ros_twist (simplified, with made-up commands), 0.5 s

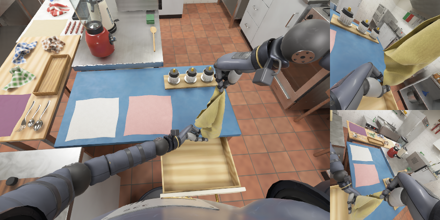R 415 -200 1241, 0 0 -100, 75 66 0, 0, tips 7 46 123, 19 39 121, 6 45 62, -10 43 56, -22 41 51. L 375 -214 935, -30 -92 -27, -95 26 17, 0, tips 15 -38 125, 17 -52 126, 6 -45 63, -10 -42 56, -22 -41 51. Base. Head -5 58. Camera 119 -7 1610, 53 -5 -85, -9 -100 0

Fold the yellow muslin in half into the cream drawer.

right_twist: {linear: {x: 0.000, y: -0.037, z: -0.013}, angular: {x: 0.00, y: 0.00, z: -0.07}}
right_gripper: {position: 0.000}
right_thumb: {thumb_x: 0.000, thumb_y: 0.000, thumb_z: 0.000}
right_index: {index_x: 0.000, index_y: 0.000, index_z: 0.000}
right_middle: {middle_x: 0.000, middle_y: 0.000, middle_z: 0.000}
right_ring: {ring_x: 0.000, ring_y: 0.000, ring_z: 0.000}
right_little: {little_x: 0.000, little_y: 0.000, little_z: 0.000}
left_twist: {linear: {x: 0.010, y: 0.083, z: 0.027}, angular: {x: 0.24, y: -0.11, z: 0.01}}
left_gripper: {position: 0.000}
left_thumb: {thumb_x: 0.000, thumb_y: 0.000, thumb_z: 0.000}
left_index: {index_x: 0.000, index_y: 0.000, index_z: 0.000}
left_middle: {middle_x: 0.000, middle_y: 0.000, middle_z: 0.000}
left_ring: {ring_x: 0.000, ring_y: 0.000, ring_z: 0.000}
left_little: {little_x: 0.000, little_y: 0.000, little_z: 0.000}
cmd_vel: {linear: {x: 0.000, y: 0.000}, angular: {z: 0.000}}
head: {pan: 0.00, tilt: 0.00}
